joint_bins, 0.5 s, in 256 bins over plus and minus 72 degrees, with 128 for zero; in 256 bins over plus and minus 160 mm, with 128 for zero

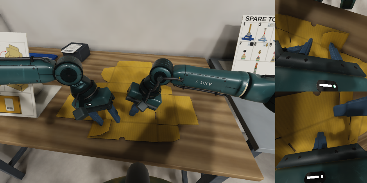R joints 79 27 -87 101 -95 66 -102, 439 19 16, 4 42 -91, 8 90 42, 0. L joints 100 46 -106 117 102 -61 62, 387 99 37, -4 -34 -94, 7 94 -34, 56. Torso joints 261. Base. Head 0 42. Camera 112 0 416, 74 0 -67, 0 -100 0

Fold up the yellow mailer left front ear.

128 128 128 128 128 128 128 0 129 125 127 120 132 128 123 129 128 128 128 128 128 128
